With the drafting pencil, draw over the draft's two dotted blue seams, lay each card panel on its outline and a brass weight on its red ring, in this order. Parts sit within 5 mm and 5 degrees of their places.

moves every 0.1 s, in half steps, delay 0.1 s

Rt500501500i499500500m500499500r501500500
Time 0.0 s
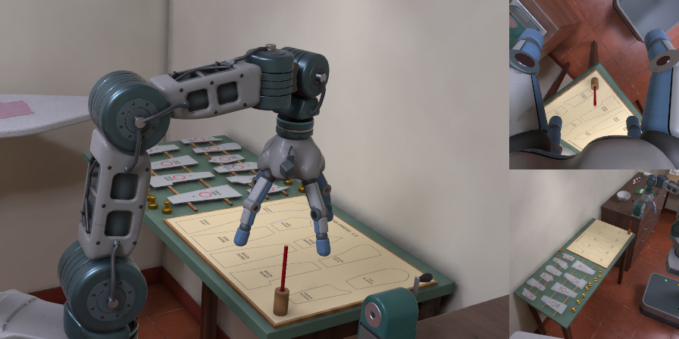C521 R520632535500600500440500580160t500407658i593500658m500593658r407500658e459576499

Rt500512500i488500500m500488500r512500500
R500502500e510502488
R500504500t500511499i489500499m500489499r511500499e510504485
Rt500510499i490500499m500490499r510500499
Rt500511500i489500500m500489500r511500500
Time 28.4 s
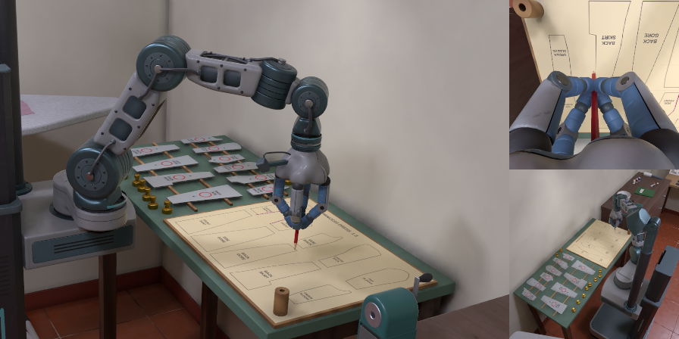C521 R531659596500600500526500597001t500490656i510500656m500510656r490500656e460584609

R478500398
R479502405497500499500
R482504419
R484504436
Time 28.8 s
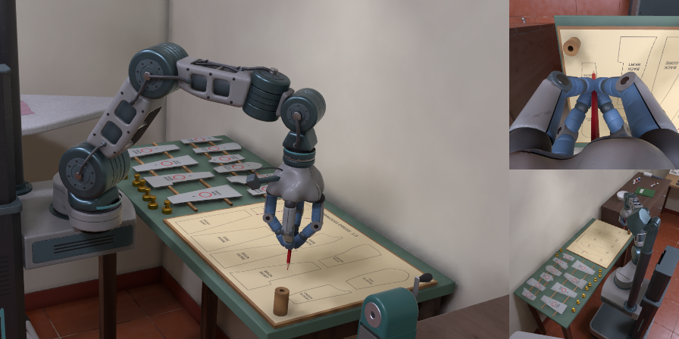C521 R526659575500600500526500597001t500490656i510500656m500510656r490500656e459586601

R489506454
R494506472
R497504486
hold
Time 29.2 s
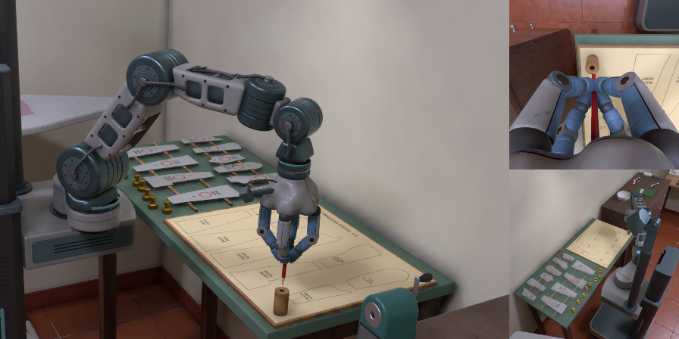C521 R523661564500600500526500597001t500490656i510500656m500510656r490500656e459588596

hold
hold
hold
R501506502
R501512502
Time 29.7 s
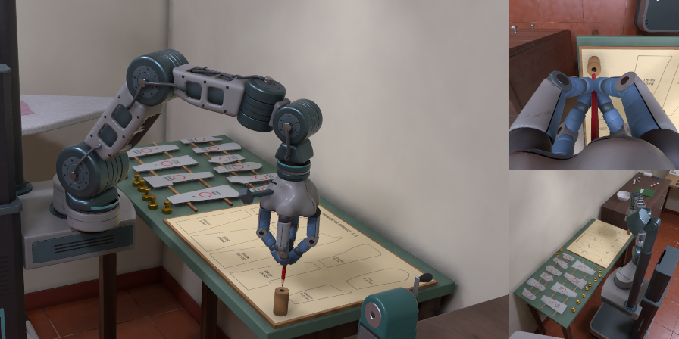C521 R523661563500600499526501597001t500490656i510500656m500510656r490500656e459588596

R499518503
R498524501502500499500
R500528500
R500532500
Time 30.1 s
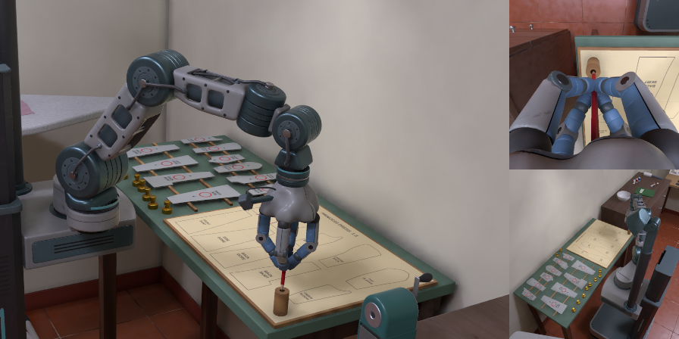C521 R523665564500600500526500597001t500490656i510500656m500510656r490500656e459588596

R500534500
R500530500e501512493
R500524500
R498518501t500518489i465500472m500465471r534500473
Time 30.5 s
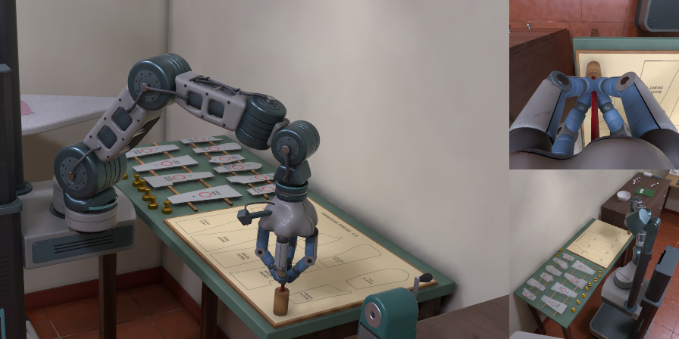C521 R523671563500600500526500597001t500490656i510500656m500510656r490500656e460590594

Rt500506497i487500492m500487492r513500493
R500502500t500499500i501500500m500501500r499500500
Rt500497500i503500500m500503500r497500500
Rt500495500i505500500m500505500r495500500
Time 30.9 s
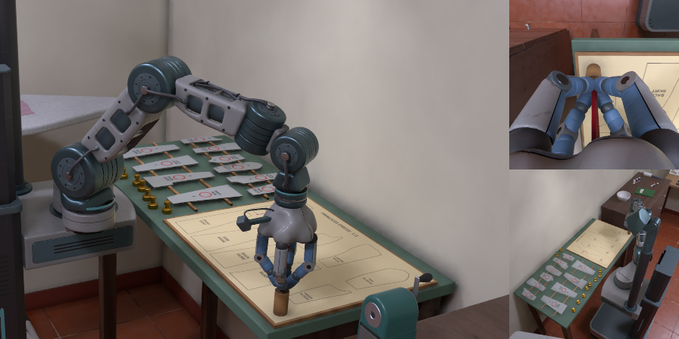C521 R523674563500600500526500597004t500489656i511500657m500511657r489500657e460591594

Rt500494500i506500500m500506500r494500500
Rt500495501i506500500r494500500
Ri503500500r496500500
R500498500t500494500i507500500m500507500r493500500
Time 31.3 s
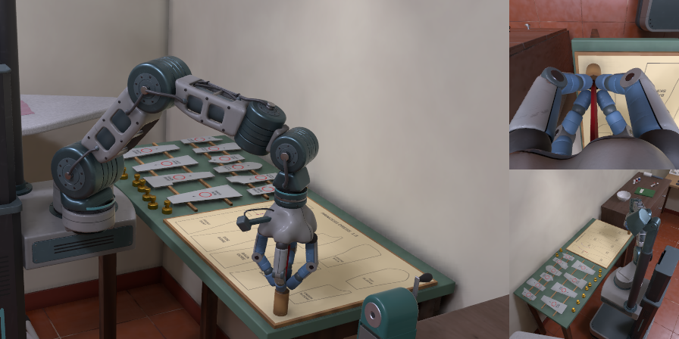C521 R523674563500600500526500597015t500483657i517500657m500517657r483500657e460591594

R500486500t500489500i511500500m500512500r488500500
R500468500
R500442500
R500422500
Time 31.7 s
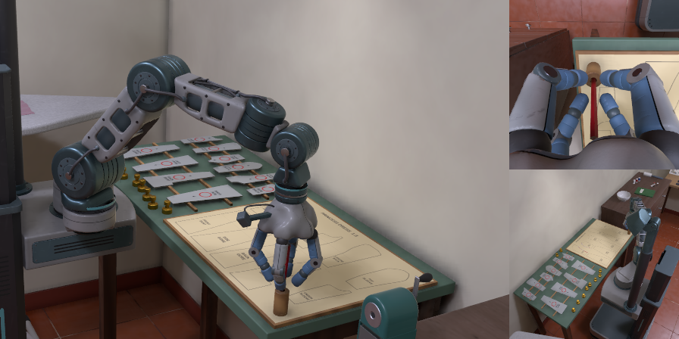C521 R523670563500600500526500597035t500473657i526500657m500527657r473500657e459590594

R501414502
R499416507
R493430529501494502500i501500500
R487448552501488502500
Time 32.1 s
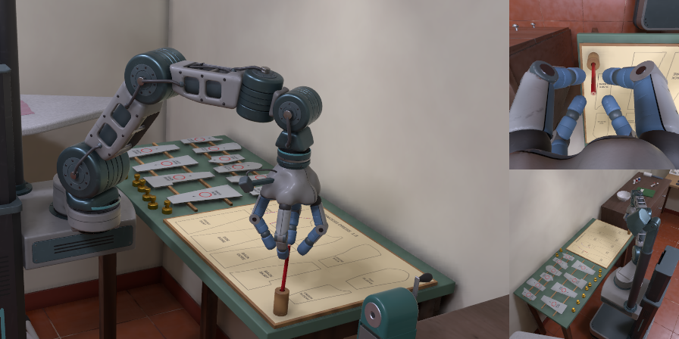C521 R523653564501600500526500597040t500471657i529500657m500530657r470500657e458587597

R481470576500484500500
R476488587500482500500
R475496581500484500500
R482500568501488502500
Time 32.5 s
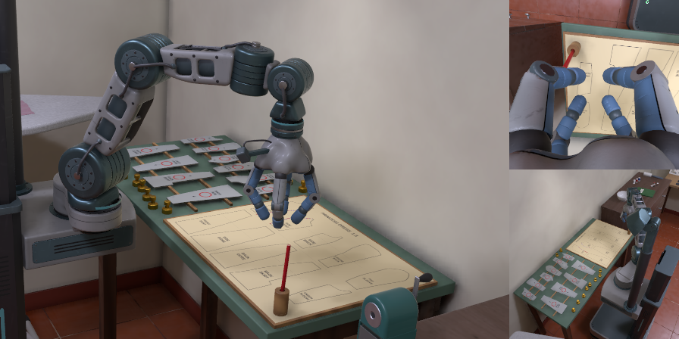C521 R519645579501600500515500599040t500471657i530500657m500530657r470500657e451581604

R488502549501494502500e481496510
R494500531
R496498514
R498500505
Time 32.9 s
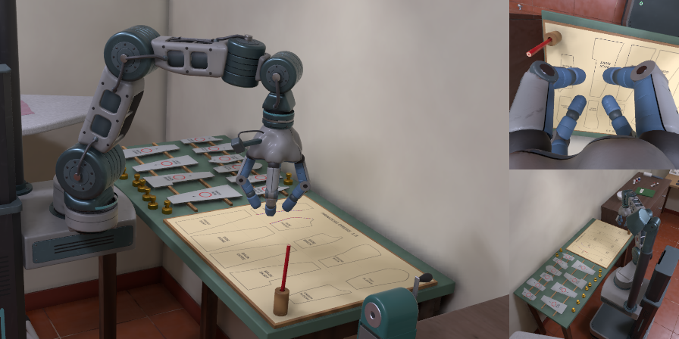C521 R516645590500600500510500600040t500471657i530500657m500530657r470500657e446580608

R500502500500498500500
R499500498
hold
Rt500499500i501500501r500500501
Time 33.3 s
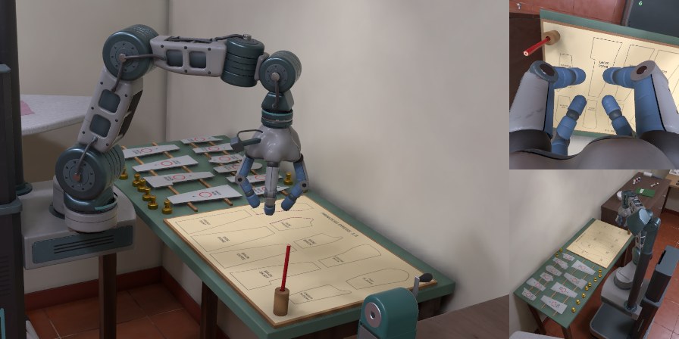C521 R516645590500600500509500600040t500471657i530500657m500530657r470500657e446579608

Rt500490503i514500504m500509503r486500504
Rt500470506i546500505m500530506r454500505
Rt500451504i575500492m500549504r425500492
Rt500449498i578500479m500553498r422500479
Rt500463494m500540494r446500477
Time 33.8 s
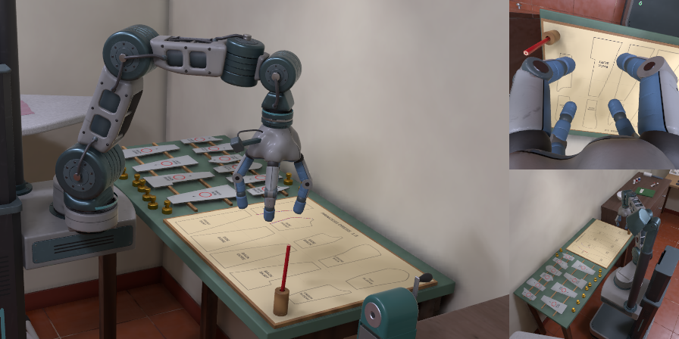C521 R516645590500600500509500600092t500443663i567500663m500554663r433500663e446579608

Ri528500483r472500483
Ri512500490r488500490
Rm500503499
R499500503t500506500m500495500
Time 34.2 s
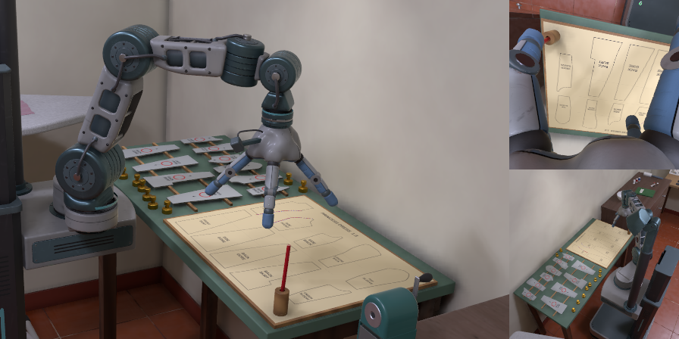C521 R516645590500600500509500600160t500407658i622500640m500592658r379500641e446579608

R496504514t500512500m500488500
R492508527t500512500r499500500
R485514549500498500500t500511500m500489500
R479520568501494502500t500511500m500489500
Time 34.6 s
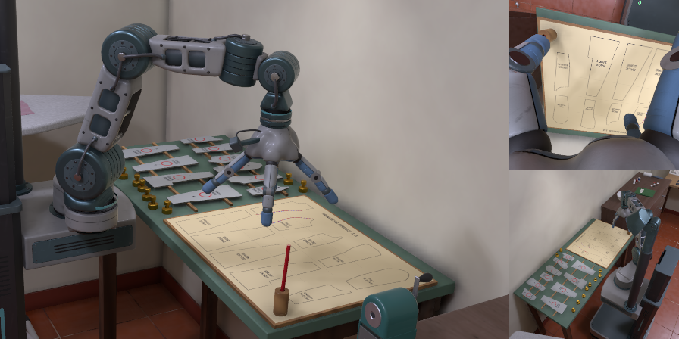C521 R515646593500600500509500600147t500417658i624500638m500583658r376500638e444579609

R474524584500488500500t500511500m500489500
R472528592500486500500t500511500m500489500
R469528596501484502500t500511500m500490500
R469528596503482501500t500511500m500489500
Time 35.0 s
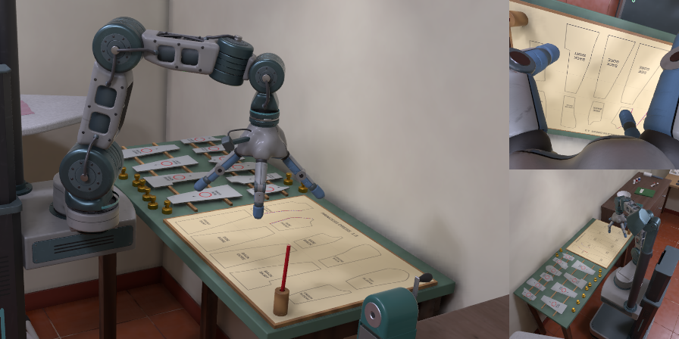C521 R510652610500600499502501600122t500430658i624500638m500571658r376500638e438577613

R470528597502482499500t500511500m500489500
R472528596500482500500t500511500m500489500
R471528595501482502500t500510500m500489500
R471530595503484501500t500505500m500490500
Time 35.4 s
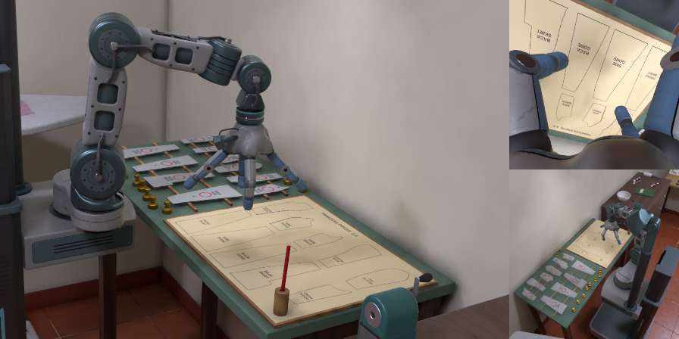C521 R503658631501600499488501599096t500444658i624500638m500559658r376500638e435576616

R469528596503484501500t500504500m500495500
R471528595501482502500m500498499
R471528595501482502500t500508498i499500501m500491498r501500501
R471530595502482499500t500501500i500500499m500498500r501500500
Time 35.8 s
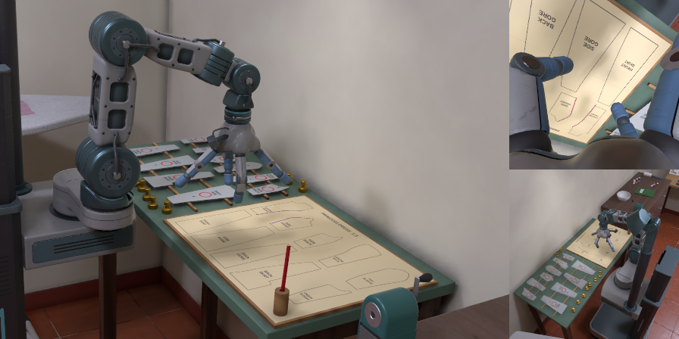C521 R497664652500600500476500597082t500450658i624500638m500551658r376500638e437576620

R471528595502482499500t500499500r500500499
R469528596501482502500i501500499r499500499
R469528596501482502500e530508548
R471528595502482499500
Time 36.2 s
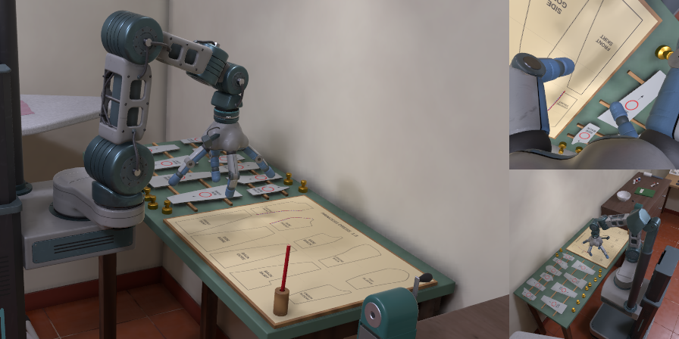C521 R490670672500600500463500593078t500451657i624500638m500548658r376500638e443576627

R471528590502484499500
R474528588501488502500
R478524575503492501500
R481518558502494499500
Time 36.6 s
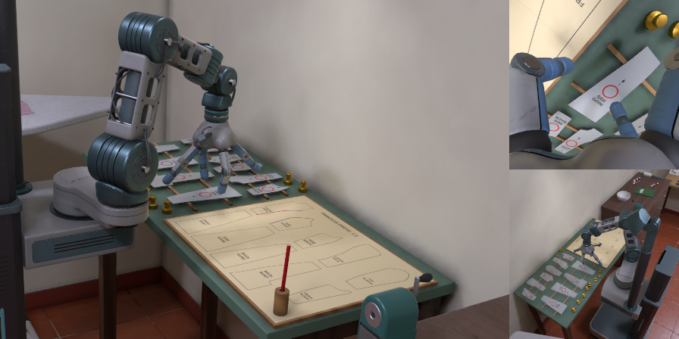C521 R484677693500600499453500588079t500451657i625500638m500549658r375500637e450578639

R487512541
R493510529
R496504514
hold
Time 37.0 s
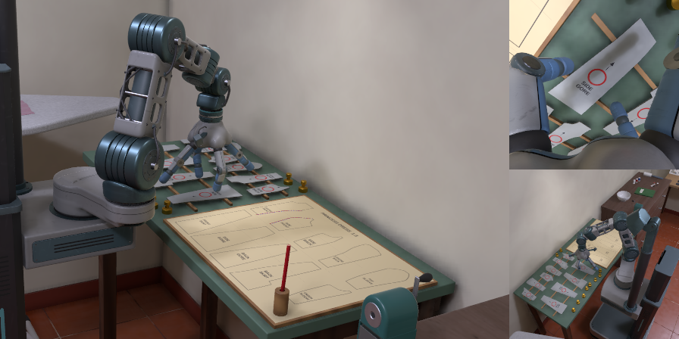C521 R481680702500600500450500587079t500451657i624500638m500549658r375500638e452580646

hold
hold
R500516500
R500534500
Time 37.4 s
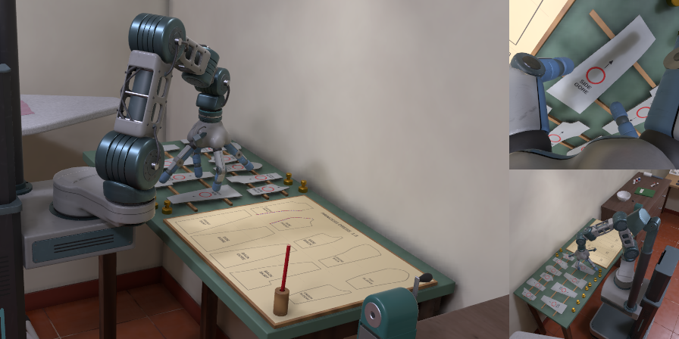C521 R481680703500600500450500587079t500451657i624500638m500549658r375500638e452580646

R500538500
R500530500
R500516500
R500506500
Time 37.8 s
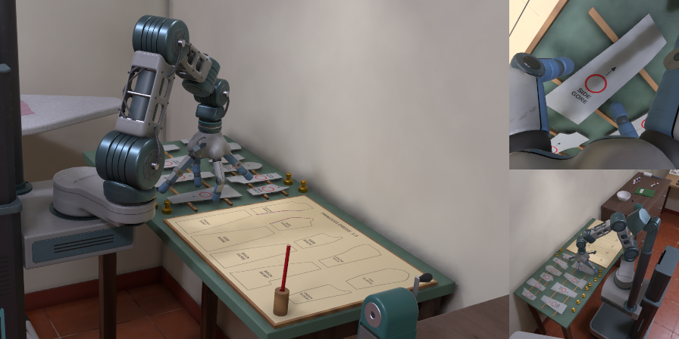C521 R481687703500600500450500587079t500451657i624500638m500549658r375500638e454581650

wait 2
R500500500
R500502500
R500504500
R500506500
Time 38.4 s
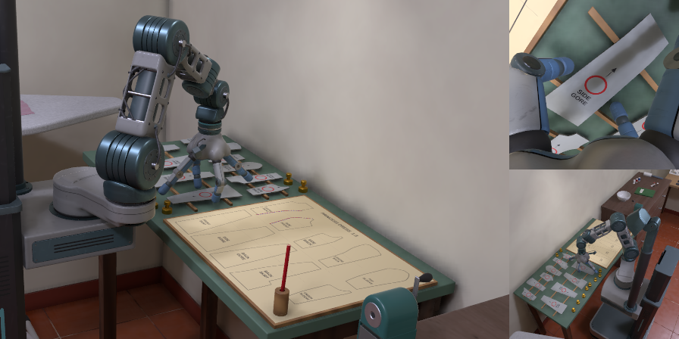C521 R481688703500600500450500587079t500451657i624500638m500549658r375500638e454581650

hold
R500504500
R500504500
R500506500
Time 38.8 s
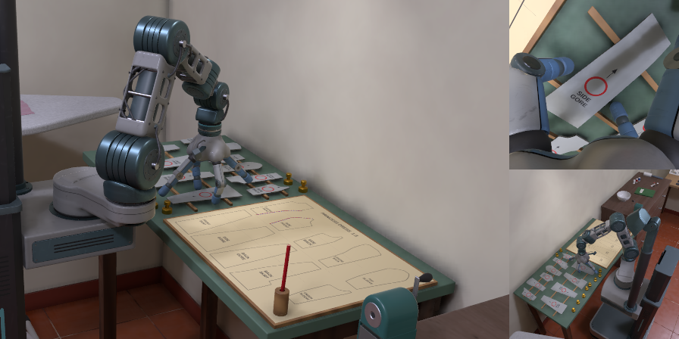C521 R481689703500600500450500587079t500451657i624500638m500549658r375500638e455581651

hold
R500504500
R500506500
R500500500m500501500
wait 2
